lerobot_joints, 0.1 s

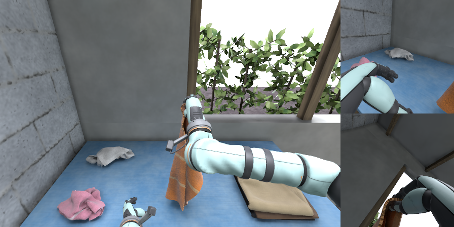R joints 76 42 -67 108 126 91 -110, 590 -54 1346, 96 9 -25, 26 -4 97, 0, tips 13 38 105, 19 43 106, 3 41 105. L joints 10 8 -31 110 -7 -82 133, 485 99 987, 63 -44 -64, -57 -82 0, 76, tips 13 5 104, 17 -84 105, 4 -83 105. Torso joints 381. Base. Head 0 24. Camera 95 0 1546, 90 0 -43, 0 -100 0
{"right_j1.pos": 75.8, "right_j2.pos": 42.5, "right_j3.pos": -66.7, "right_j4.pos": 107.8, "right_j5.pos": 125.6, "right_j6.pos": 90.9, "right_j7.pos": -110.4, "right_grip.pos": 0, "right_thumb_x.pos": 13.1, "right_thumb_y.pos": 37.9, "right_thumb_z.pos": 104.7, "right_index_x.pos": 18.8, "right_index_y.pos": 43.1, "right_index_z.pos": 105.8, "right_middle_x.pos": 3.4, "right_middle_y.pos": 40.8, "right_middle_z.pos": 105.2, "left_j1.pos": 9.8, "left_j2.pos": 7.7, "left_j3.pos": -30.7, "left_j4.pos": 109.7, "left_j5.pos": -6.5, "left_j6.pos": -82.5, "left_j7.pos": 132.8, "left_grip.pos": 95, "left_thumb_x.pos": 12.6, "left_thumb_y.pos": 5.2, "left_thumb_z.pos": 104.5, "left_index_x.pos": 17.3, "left_index_y.pos": -84.0, "left_index_z.pos": 105.2, "left_middle_x.pos": 3.7, "left_middle_y.pos": -83.4, "left_middle_z.pos": 104.8, "t1.pos": 381.2, "forward.pos": 0.0, "left.pos": 0.0, "turn_left.pos": 0.0, "pan.pos": 0.1, "tilt.pos": 24.2}

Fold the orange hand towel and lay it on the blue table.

{"right_j1.pos": 75.8, "right_j2.pos": 42.5, "right_j3.pos": -66.7, "right_j4.pos": 107.8, "right_j5.pos": 125.6, "right_j6.pos": 90.9, "right_j7.pos": -110.4, "right_grip.pos": 0, "right_thumb_x.pos": 19.4, "right_thumb_y.pos": 78.9, "right_thumb_z.pos": 75.6, "right_index_x.pos": 13.4, "right_index_y.pos": 13.4, "right_index_z.pos": 86.6, "right_middle_x.pos": 5.3, "right_middle_y.pos": 26.1, "right_middle_z.pos": 96.3, "left_j1.pos": 9.8, "left_j2.pos": 7.7, "left_j3.pos": -30.7, "left_j4.pos": 109.7, "left_j5.pos": -6.5, "left_j6.pos": -82.5, "left_j7.pos": 132.8, "left_grip.pos": 94, "left_thumb_x.pos": 12.5, "left_thumb_y.pos": 4.6, "left_thumb_z.pos": 104.5, "left_index_x.pos": 17.7, "left_index_y.pos": -83.2, "left_index_z.pos": 105.2, "left_middle_x.pos": 3.6, "left_middle_y.pos": -83.1, "left_middle_z.pos": 104.7, "t1.pos": 381.2, "forward.pos": -0.1, "left.pos": -0.1, "turn_left.pos": 0.0, "pan.pos": 0.1, "tilt.pos": 24.2}
